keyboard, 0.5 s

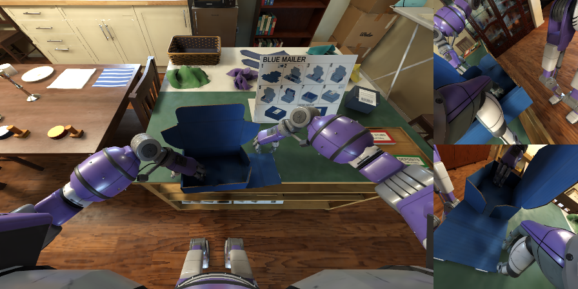R 216 557 327, 17 99 -3, -97 17 15, 30, tips 15 24 124, 21 69 126, 4 69 126, -13 70 122. L -115 556 202, -7 100 0, -100 -7 3, 96, tips 15 13 123, 21 -106 124, 4 -105 125, -12 -107 121. Base. Head 0 57. Camera 577, 0 84 54, 100 0 0

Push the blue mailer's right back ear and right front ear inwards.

R> d7 s18 e2 L> middle 0 -1 0
